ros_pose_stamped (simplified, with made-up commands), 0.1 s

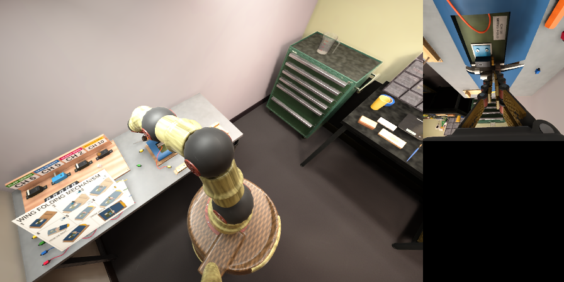R 607 -218 108, -16 -55 -82, 96 -26 -1, 4. Base. Camera 21 135 1043, 31 -42 -85, -80 -59 0
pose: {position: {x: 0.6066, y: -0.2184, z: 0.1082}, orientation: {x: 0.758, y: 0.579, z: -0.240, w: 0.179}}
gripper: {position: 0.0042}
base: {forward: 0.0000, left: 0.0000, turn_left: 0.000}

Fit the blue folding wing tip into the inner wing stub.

pose: {position: {x: 0.6076, y: -0.2161, z: 0.1064}, orientation: {x: 0.758, y: 0.579, z: -0.240, w: 0.180}}
gripper: {position: 0.0000}
base: {forward: 0.0001, left: 0.0000, turn_left: 0.000}
